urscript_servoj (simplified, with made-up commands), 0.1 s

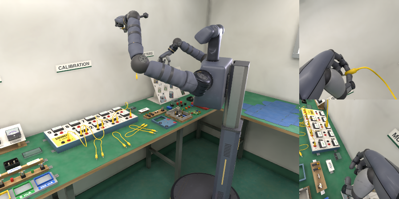R joints 80 68 -51 116 93 -81 30, 476 -241 370, -8 19 -98, 93 37 0, 11, tips 17 28 106, 17 66 108, 7 44 74, -10 41 66, -21 40 59. L joints 114 35 -63 80 79 -60 31, 625 96 675, 49 -44 -76, -72 29 -63, 0, tips 18 -37 105, 19 -57 107, 7 -45 63, -10 -43 56, -22 -41 51. Torso joints 720. Base. Camera -202 1317 776, 43 -82 -37, -89 -46 0
right: servoj([1.3938, 1.1816, -0.8832, 2.0266, 1.6153, -1.4129, 0.5286])
right: rq_move(225)
right: set_thumb([0.017, 0.028, 0.106])
right: set_index([0.017, 0.066, 0.108])
right: set_middle([0.007, 0.044, 0.074])
right: set_ring([-0.010, 0.041, 0.066])
right: set_little([-0.021, 0.040, 0.059])
left: servoj([1.9869, 0.6133, -1.0924, 1.4011, 1.3871, -1.0449, 0.5404])
left: rq_move(255)
left: set_thumb([0.018, -0.037, 0.105])
left: set_index([0.019, -0.057, 0.107])
left: set_middle([0.007, -0.045, 0.063])
left: set_ring([-0.010, -0.043, 0.056])
left: set_little([-0.022, -0.041, 0.051])
set_torso([0.720])
set_base([0.000, 0.000, 0.0000])

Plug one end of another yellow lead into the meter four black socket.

right: servoj([1.3940, 1.1842, -0.8821, 2.0253, 1.6174, -1.4130, 0.5258])
right: rq_move(226)
right: set_thumb([0.017, 0.029, 0.106])
right: set_index([0.018, 0.065, 0.107])
right: set_ring([-0.010, 0.040, 0.066])
left: servoj([1.9882, 0.6118, -1.0927, 1.4044, 1.3853, -1.0462, 0.5448])
left: set_thumb([0.021, -0.054, 0.095])
left: set_index([0.023, -0.038, 0.094])
left: set_ring([-0.010, -0.043, 0.055])
left: set_little([-0.021, -0.041, 0.052])
set_base([0.000, 0.000, 0.0912])
